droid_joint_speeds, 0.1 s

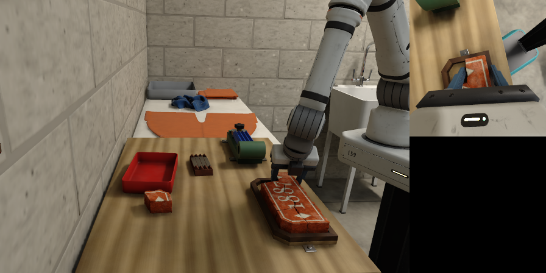R joints -8 37 123 -34 44 158, 438 -32 41, -23 -42 -88, -87 49 -1, 59. Torso joints 557. Base. Camera 1018 586 436, -44 -84 -32, -89 45 3

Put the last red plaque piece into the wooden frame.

[-0.01, -0.27, 0.06, 0.12, 0.17, -0.16, 0.42, 0.001, 0.000, 0.000, 0.00]
